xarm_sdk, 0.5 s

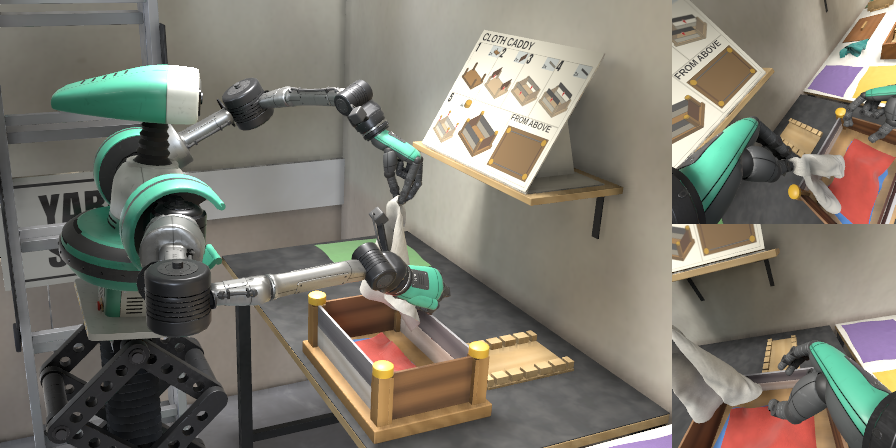R 458 -362 1034, 21 70 -68, 96 -29 -1, 46, tips 15 16 125, 24 77 126, 6 77 126, -9 40 66, -21 39 60. L 505 -200 1171, -6 -11 -99, -87 49 -1, 0, tips 13 -40 125, 24 -49 125, 7 -51 127, -10 -43 56, -22 -42 51. Base. Camera -215 -1569 1660, 37 87 -34, 92 -38 2
right.set_servo_cartesian([458.2, -362.0, 1033.9, -179.5, -47.2, 72.7])
right.set_gripper_position(403)
right.move_thumb(14.7, 16.5, 124.7)
right.move_index(24.2, 77.1, 125.7)
right.move_middle(6.1, 76.9, 125.8)
right.move_ring(-9.5, 39.9, 66.3)
right.move_little(-21.0, 39.3, 59.9)
left.set_servo_cartesian([505.4, -200.0, 1170.5, -179.6, -7.3, -119.7])
left.set_gripper_position(0)
left.move_thumb(13.2, -39.9, 125.1)
left.move_index(23.6, -48.8, 125.3)
left.move_middle(6.8, -51.4, 126.7)
left.move_ring(-10.4, -42.7, 55.9)
left.move_little(-21.9, -41.6, 50.9)
base.move(0.0, 0.0, 0.0)

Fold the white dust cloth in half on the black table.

right.set_servo_cartesian([461.9, -347.7, 1040.6, -179.6, -47.9, 66.7])
right.set_gripper_position(406)
right.move_thumb(14.8, 16.1, 124.7)
right.move_index(24.2, 77.3, 125.7)
right.move_middle(6.0, 76.9, 125.7)
right.move_ring(-9.5, 39.9, 66.4)
right.move_little(-20.8, 39.3, 59.8)
left.set_servo_cartesian([503.3, -196.2, 1170.4, -179.7, -7.3, -104.1])
left.move_thumb(20.4, -83.0, 100.0)
left.move_index(17.3, -28.8, 114.9)
left.move_middle(3.4, -29.2, 112.3)
left.move_ring(-10.6, -42.9, 55.8)
left.move_little(-21.4, -41.6, 50.8)
base.move(0.1, 0.0, 0.0)
